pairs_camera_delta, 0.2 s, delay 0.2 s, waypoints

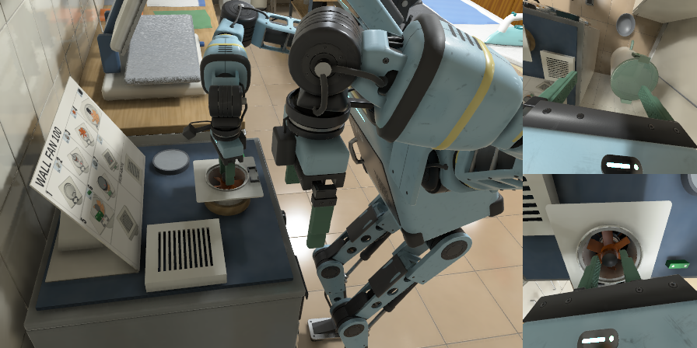R -86 2 1086, -3 78 63, -37 -59 72, 36. L 55 39 563, -4 78 62, 17 62 -76, 110. Base. Camera 1630, 4 -78 -62

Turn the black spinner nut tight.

R: position x=+0 y=+0 z=+0 rotation rx=+0.6 ry=-21.7 rz=-16.9 | L: position x=+0 y=+0 z=-1 | base forward=+0 left=+0 turn_left=+0.0
